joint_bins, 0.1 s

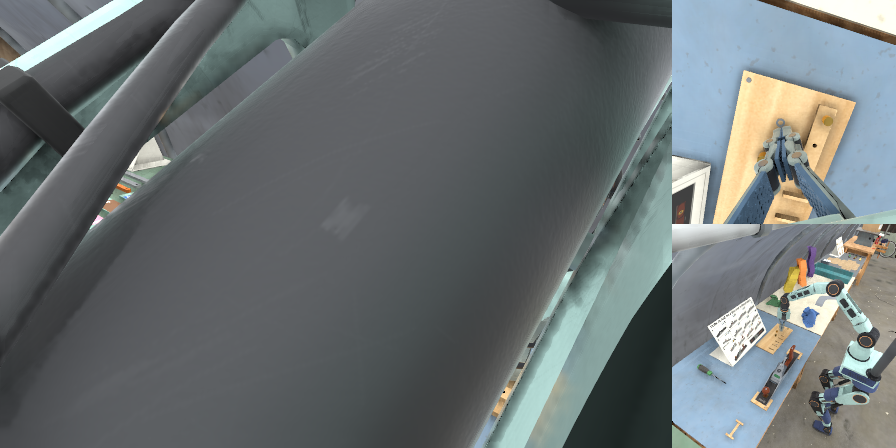R joints 10 50 11 78 -10 53 -118, 624 -37 26, 0 0 -100, -86 -51 0, 0. Torso joints 309. Base. Camera 136 -51 423, 75 53 -41, 59 -81 4

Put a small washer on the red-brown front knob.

130 128 132 129 125 128 115 0 128 128 128 128
